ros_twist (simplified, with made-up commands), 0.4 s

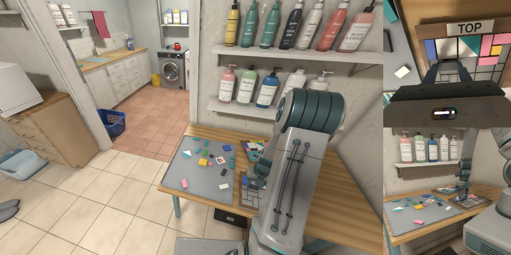R 421 -146 47, 1 0 -100, -22 -98 -1, 49. Base. Camera 9 154 749, 78 4 -62, 5 -100 0

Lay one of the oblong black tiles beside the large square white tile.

twist: {linear: {x: -0.001, y: -0.003, z: -0.004}, angular: {x: -0.02, y: 0.00, z: -0.02}}
gripper: {position: 0.046}
cmd_vel: {linear: {x: 0.000, y: 0.000}, angular: {z: 0.000}}
